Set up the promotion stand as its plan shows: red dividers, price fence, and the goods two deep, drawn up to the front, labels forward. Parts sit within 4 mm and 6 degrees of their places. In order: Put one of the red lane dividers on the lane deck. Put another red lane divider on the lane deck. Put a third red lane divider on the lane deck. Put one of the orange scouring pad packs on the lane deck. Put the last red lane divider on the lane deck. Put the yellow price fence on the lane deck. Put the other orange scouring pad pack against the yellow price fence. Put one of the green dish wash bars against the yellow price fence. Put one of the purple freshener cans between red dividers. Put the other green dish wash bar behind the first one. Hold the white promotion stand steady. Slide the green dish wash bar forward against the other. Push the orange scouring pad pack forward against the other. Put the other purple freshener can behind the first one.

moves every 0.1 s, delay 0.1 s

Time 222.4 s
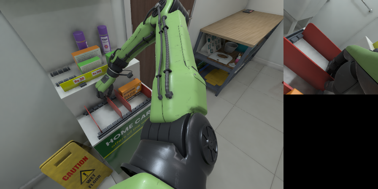C548 R447625358485599505428493431012t515532624i523560625m506559624r489543558e517529353 E438548

Rm500505500r500499505
Rm500502501r501499505
hold
Rr501499503
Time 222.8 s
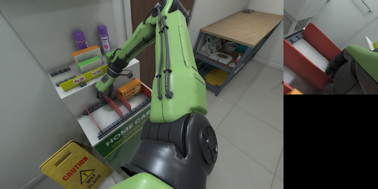C548 R447625358485599505428493431019t515530624i523563625m506564625r490541564e517529353 E438548

hold
Rr500500501
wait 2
R499500499
R499500498
R498500498
R498500499501500500500
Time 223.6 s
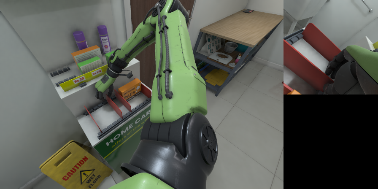C548 R447625358485599506428493431019t515530624i523564625m506564625r490541566e517529353 E438548

R498500499
R499499498501501500500
hold
hold
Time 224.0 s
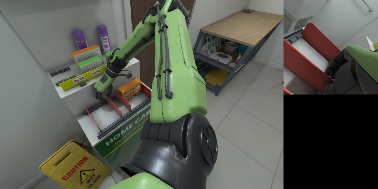C548 R446625357485599507427494432019t515530624i523564625m506564625r490541566e517529353 E438548

hold
hold
hold
R500496500
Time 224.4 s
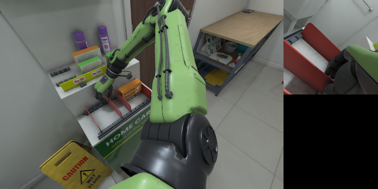C548 R446625357485599507427494432019t515530624i523564625m506564625r490541566e517529353 E438548

R500491500e500492500
R500486500e500486500
R500481500e500482500
R500477500e500478500
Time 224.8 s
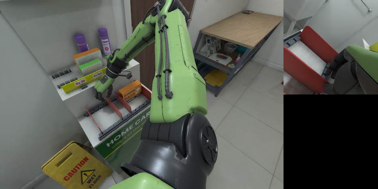C548 R446625357485599507427494432019t515530624i523564625m506564625r490541566e517529353 E438548

R500473499e500476500
R501472499e500476499
R501474500e500477500
R501476500e500478500
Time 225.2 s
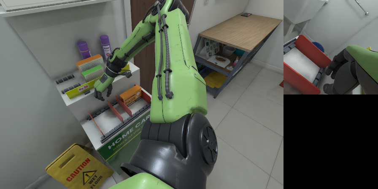C548 R446623357485599506428493431019t515530624i523564625m506564625r490541566e517528353 E438548

R501478499e500478500
R502476499e500478500
R502476499e500478500
R501477499e500478500
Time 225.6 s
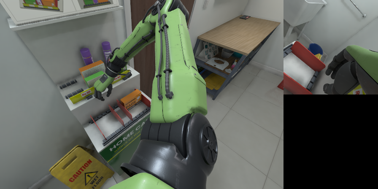C548 R446623357485599506428493431019t515530624i523564625m506564625r490541566e517529353 E438548

R501478499e500478500
R501476499e500478500
R502476499e500478500
R502476500e500478500
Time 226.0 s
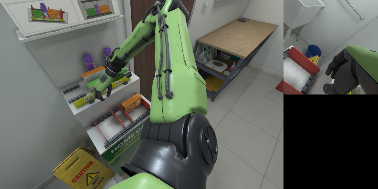C548 R446623357485599506428493431019t515530624i523564625m506564625r490541566e517528353 E438548

R502477500e500478500
R501477499e499478500
R501477499e499478500
R501479499e500478500
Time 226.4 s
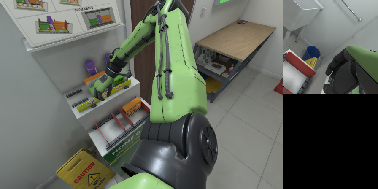C548 R446624357485599506428493431019t515530624i523564625m506564625r490541566e517528352 E438548

R501483499e500480501
R501488499e500486500
R501493500e500494500
hold
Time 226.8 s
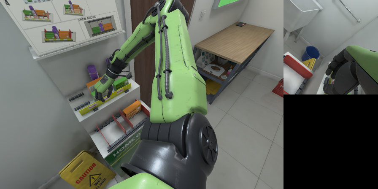C548 R446625357485599507427494432019t515530624i523564625m506564625r490541566e517529353 E438548

hold
hold
R499499500
hold
R499501502500504500500
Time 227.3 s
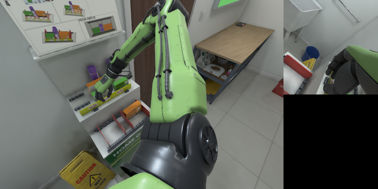C548 R446625357485599507427494432019t515530624i523564625m506564625r490541566e517529353 E438548

R497505506500511499500
R496509510500520499500
R495511513500527500500
R496510515500530501500
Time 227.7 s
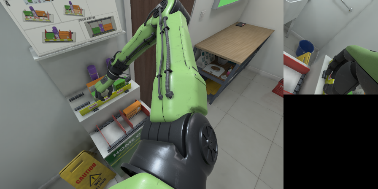C548 R445628362489599511411495454019t515530624i523564625m506564625r490541566e519531353 E438548

R497509516500531502500
R499507517499530503500
R500505516499529504500
R502504515499528505500
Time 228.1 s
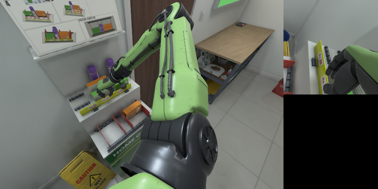C548 R445631368490599514401491493019t515530624i523564625m506564625r490541566e522534354 E438548

R504503515499527506500
R505501514499525506500
R505500513500524507500
R506499513500523507500
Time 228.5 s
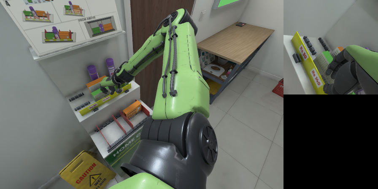C548 R447632375487598517409482536019t515530624i523564625m506564625r490541566e528538354 E438548

R507498512499522507500
R509497511500520507500
R510496509500519507500
R509496508500517506500
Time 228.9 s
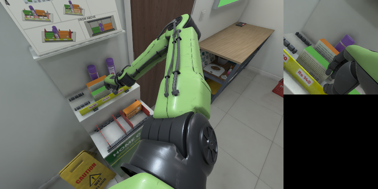C548 R450631380483596520424474560019t515530624i523564625m506564625r490541566e531541354 E438548

R507497506500513505500
R504498504500509504500
R502499502
hold
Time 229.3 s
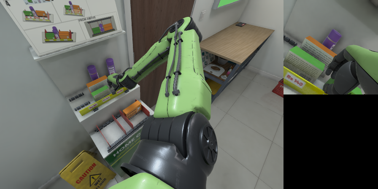C548 R452630383479595523438469572019t515530624i523564625m506564625r490541566e532543354 E438548

hold
hold
R499502500e498502500
R499509500e499508500
R500518500e498516500
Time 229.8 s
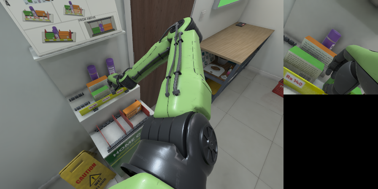C548 R452630383479595523438469572019t515530624i523564625m506564625r490541566e532543354 E438548

R500524500e497519500
R499525500e496520501
R499522499e499521500
R499516499e503520500
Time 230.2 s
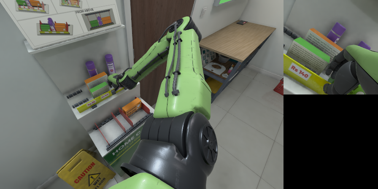C548 R452631383480595523438470572019t515530624i523564625m506564625r490541566e532544354 E438548

hold
hold
hold
hold
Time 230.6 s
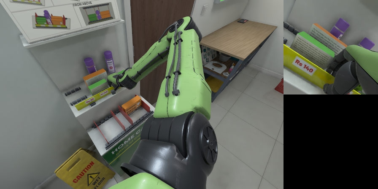C548 R452630382479595523438469572019t515530624i523564625m506564625r490541566e532542354 E438548

hold
Rt500504501i500496501m500495500
hold
Rt500504500i500495500m500495500
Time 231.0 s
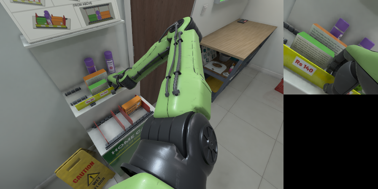C548 R452630382479595523438469572014t515532625i523561626m506560626r490541566e532543354 E438548

Rt500506500i500493500m500494500
Rt500506500i500493500m500495500
Rt500505500i500494500m500494500
Rt500506499i500495499m500495499
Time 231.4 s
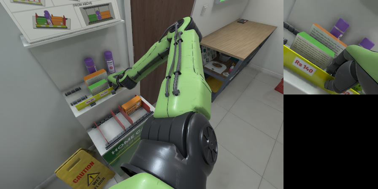C548 R452630383479595523438469572002t515538625i524554626m506554626r490541566e532543354 E438548

Rt500504499m500498499
Rt501511496i499494497m500496497r500500498
Rt502517493i498492496m499494496r500500497
R500500500t502518493i498492497m499493496
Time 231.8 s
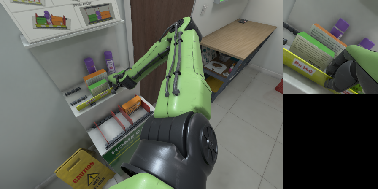C548 R452630382479595523438469572000t515539624i524552625m506553625r490541564e532543354 E438548

Ri498492497r500500497
Ri497491497r500500497
Rm500493496
Rr500500497
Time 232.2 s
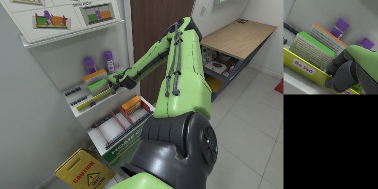C548 R452630383479595523438469572000t515539624i524552626m506553625r490541561e532543354 E438548

R500498500
R500493500m499493497r500501497e500493500
R500486499e498484500
R500479499e501481500
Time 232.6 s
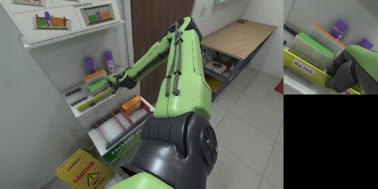C548 R452630383479595523438469572000t515539624i523552626m506553625r490541557e532542353 E438548

R500474499r499501499e505481499
R501470500e506481499
R501473500e504480499
R501476500e500478500
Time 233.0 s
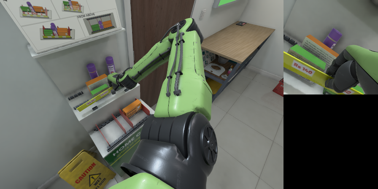C548 R452629383478595525438467572000t514539624i523552626m506553625r489542557e534543353 E438548

R501477500e500478500
R501476500e500478500
R501476499e500478500
R501476499e500478500
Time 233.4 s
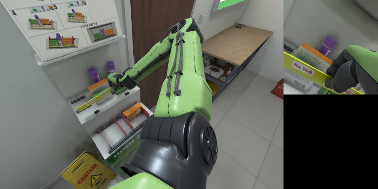C548 R452629383479595524438468572000t514539624i523552626m506553625r489542557e534543353 E438548

R501477500e499478500
R501481500e495475501
R501489500e495483501
R500496499
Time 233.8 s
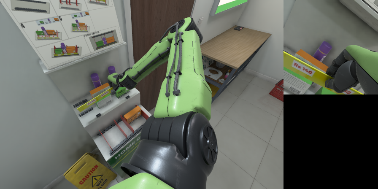C548 R452630383480595524438469572000t514539624i523552626m506553625r489542557e533544354 E438548

hold
hold
hold
hold
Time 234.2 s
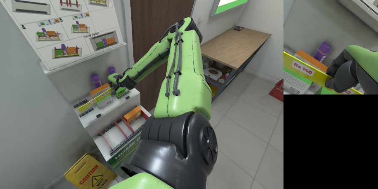C548 R452630382479595523438469572000t514539624i523552626m506553625r489542557e532543353 E438548

B500500504
B500500513
B500500525
R498500500 B500500535
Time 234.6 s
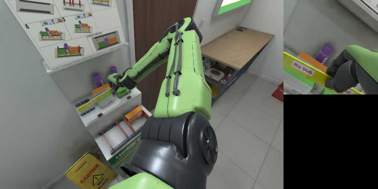C548 R452630382479595523438469572000t514539624i523552626m506553625r489542557e532543354 E438548

B500500545
R498499499 B500500554
B500500561
R499499499 B500500567
